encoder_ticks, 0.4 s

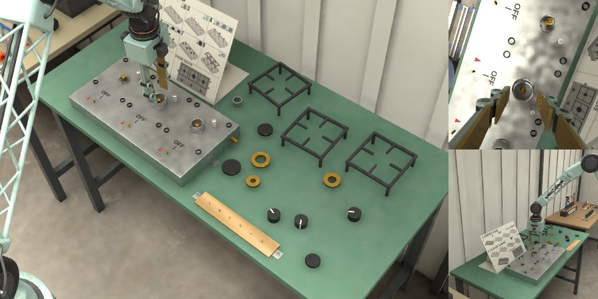R joints -21 45 94 0 41 98, 806 304 119, 0 0 -100, 98 22 0, 61. Torso joints 147. Camera 21 -810 1435, 43 46 -78, 67 -74 -6
1806,2560,3120,2051,2510,3166,61,147

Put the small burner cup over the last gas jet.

1873,2563,3101,2050,2526,3092,56,147
